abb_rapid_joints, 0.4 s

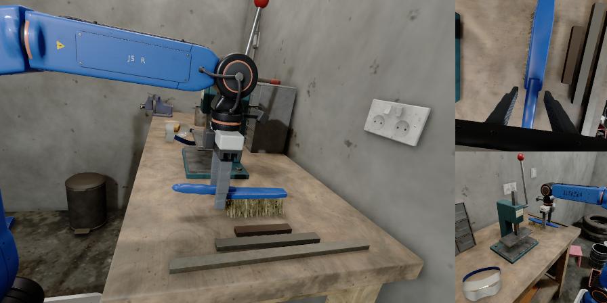R joints 1 -5 98 0 88 0, 752 -77 45, 0 0 -100, -1 -100 0, 57. Camera 626 -547 321, 27 91 -32, 96 -24 13
MoveAbsJ [0.6,-5.4,97.6,-0.3,87.7,-0.2], vmax, fine, tool0;
g_MoveTo 57.4;

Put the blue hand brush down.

MoveAbsJ [0.7,-5.3,95.0,-0.2,90.2,-0.3], vmax, fine, tool0;
g_MoveTo 57.5;
